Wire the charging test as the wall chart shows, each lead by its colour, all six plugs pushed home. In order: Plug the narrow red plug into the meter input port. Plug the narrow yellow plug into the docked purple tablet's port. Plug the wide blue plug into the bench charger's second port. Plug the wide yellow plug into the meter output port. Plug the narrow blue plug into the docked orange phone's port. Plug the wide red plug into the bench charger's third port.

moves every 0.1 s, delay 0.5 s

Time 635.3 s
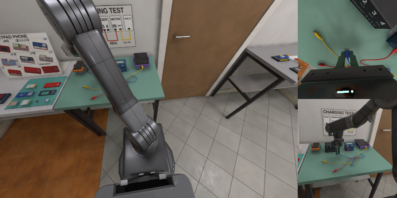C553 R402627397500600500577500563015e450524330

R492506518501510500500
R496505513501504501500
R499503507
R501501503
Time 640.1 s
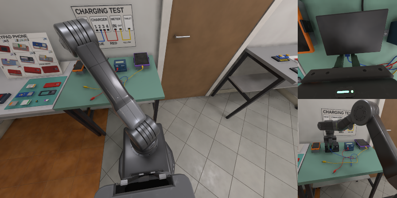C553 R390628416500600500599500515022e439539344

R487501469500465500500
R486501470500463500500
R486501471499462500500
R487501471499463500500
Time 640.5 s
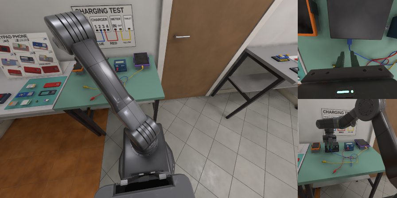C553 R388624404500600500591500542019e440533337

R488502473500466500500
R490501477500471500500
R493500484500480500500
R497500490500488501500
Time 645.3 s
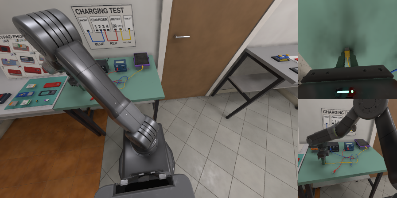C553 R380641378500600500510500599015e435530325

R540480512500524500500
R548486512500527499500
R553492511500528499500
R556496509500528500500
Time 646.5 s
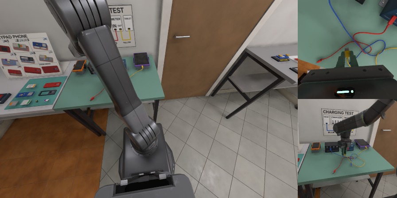C553 R430625389500600500587500548015e466515321

R501508542500505500500
R495508541
R494508534
R496508524
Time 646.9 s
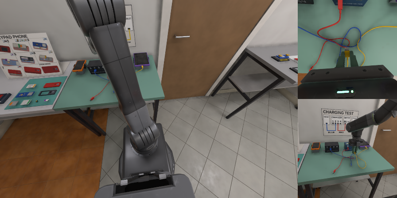C553 R447625398500600500598500518015e471515325

R498505514
R499503508
hold
hold
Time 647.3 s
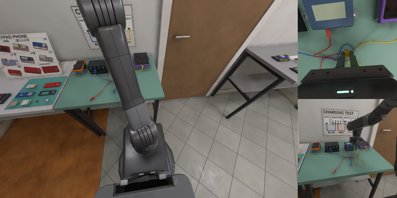C553 R447628414500600499599500513015e467523339

hold
R500499503501499500500
R500499506
R500500506
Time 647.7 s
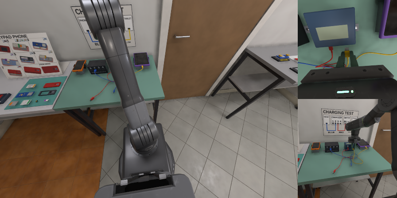C553 R446631420500600499599500513015e466525343

R500500505
R500499504
R500499504
R499499505
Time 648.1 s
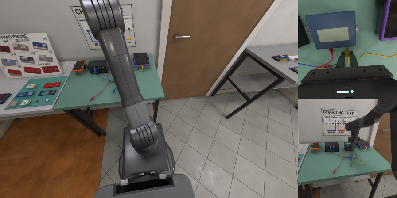C553 R446631422500600500599500514015e465526344

R499499507
R499499508
R499499509
hold
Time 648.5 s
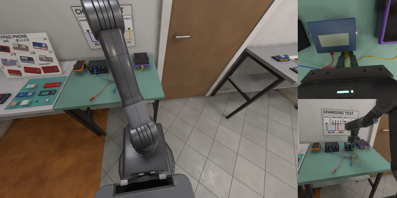C553 R445631424500600500599500514015e465527346

R500499504502500501500
R500499501
R501499498
R501499497
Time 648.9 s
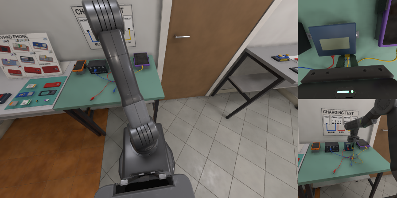C553 R445631427501600499599500514015e464529348

hold
hold
R501499499
R500499500500500500515
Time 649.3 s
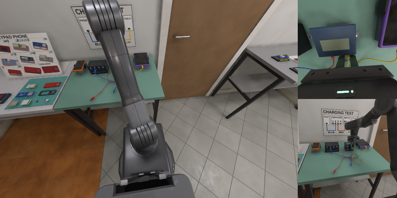C553 R445631426500600501599500514015e465528347

R500499501500500500507
hold
hold
hold
R501499499
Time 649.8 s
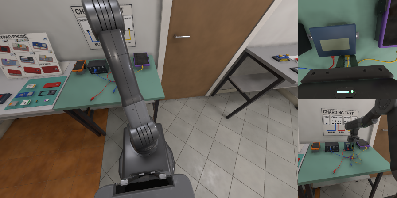C553 R445631426500600501599500514015e465528347

R501498498
R501496498
R501493496
R501489491500499500500
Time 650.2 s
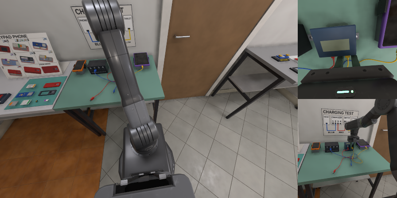C553 R445631427500600501599500514022e465528347

R502486485500497500500
R502486478500491500500
R501490473500483500500
R498494473500474500500
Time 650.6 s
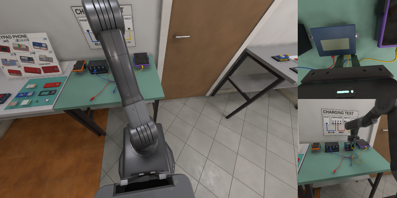C553 R445630426500600501599500514022e465527346

R496498474500467500500
R496500475500462500500
R495501476500460500500
R495501476500460499500
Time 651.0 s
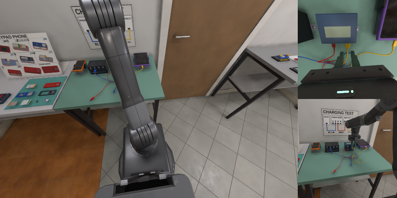C553 R445624416500600501594500533022e467522338

R495501476500460499500
R495501476500460500500
R495501477500460500500
R495501477500460500500
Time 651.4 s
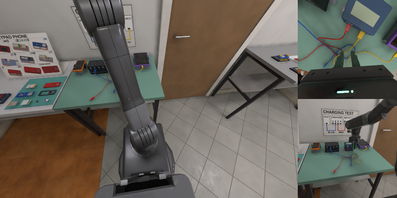C553 R443625405500600501560500580022e468518330

R495501476500460500500
R495501476500459500500
R495501477500459500500
R495501477500460500500
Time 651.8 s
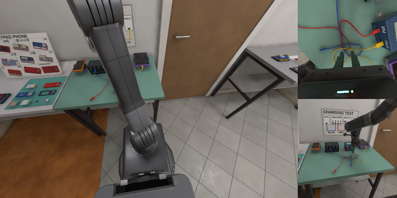C553 R441625395500600501502499600022e469515324

R495501476500460500500
R495501476500460500500
R495501477500461500500
R496501480500464500500
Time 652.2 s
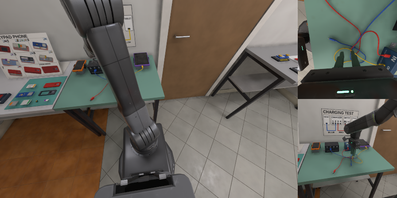C553 R438626385500600501443499582022e471513317

R497501483500470500500
R497500487500479500500
R499500492500487500500
R500500496499493500500
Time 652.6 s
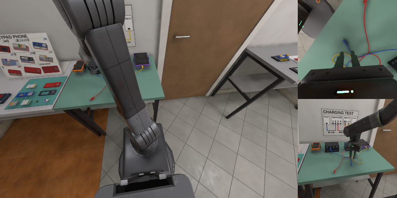C553 R436627375500600501406499535022e472511311

hold
R500500500500500500500
hold
R502501500500500499500
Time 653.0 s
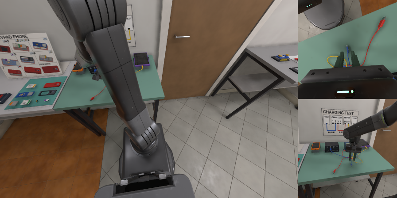C553 R435627370500600501400500508022e473511308

R506506502500501495500
R510512504499501490500
R511515505499501488500
R511514506499501488500
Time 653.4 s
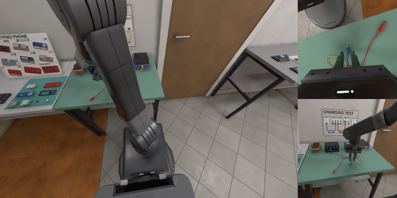C553 R434627370500600500400500506022e473511308

R507512503500500492500
R503511501500500496500
R501509499
R500507499
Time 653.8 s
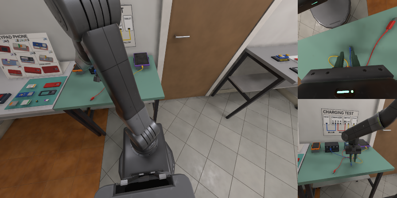C553 R438633372515599499401515507022e468513313

R498504500500500502500
R495503500501500506500
R493505500501500513500
R493507500501500520500
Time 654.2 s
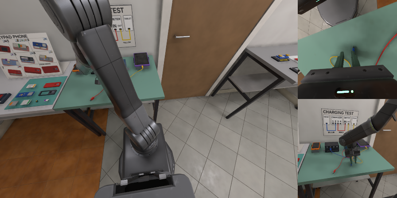C553 R440637372521598499402521507022e463515317

R495509500501500525500
R496507500502500525500
R494502501502500517500
R491501501501500508500
